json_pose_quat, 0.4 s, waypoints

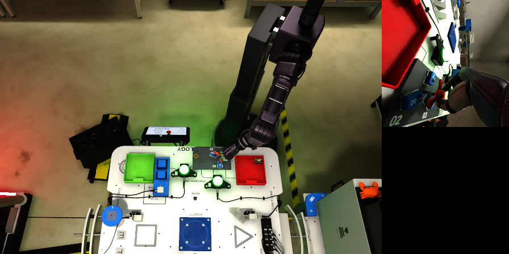R -46 -476 71, -64 -1 -77, 0 -100 0, 10, tips 12 24 104, 13 54 105, 6 38 53, -9 36 47, -18 35 43. Base. Camera 93 -1065 1523, -22 40 -89, 87 49 0
{"arm": {"position": [-0.046, -0.476, 0.071], "rotation": [0.002, 0.940, 0.001, -0.342], "gripper": 0.010, "thumb": [0.012, 0.024, 0.104], "index": [0.013, 0.054, 0.105], "middle": [0.006, 0.038, 0.053], "ring": [-0.009, 0.036, 0.047], "little": [-0.018, 0.035, 0.043]}, "base": [0.000, 0.000, 0.000]}

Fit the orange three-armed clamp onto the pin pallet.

{"arm": {"position": [-0.046, -0.476, 0.068], "rotation": [0.003, 0.941, -0.008, -0.340], "gripper": 0.000, "thumb": [0.014, 0.036, 0.100], "index": [0.014, 0.041, 0.101], "ring": [-0.008, 0.034, 0.048]}, "base": [0.001, 0.001, 0.001]}
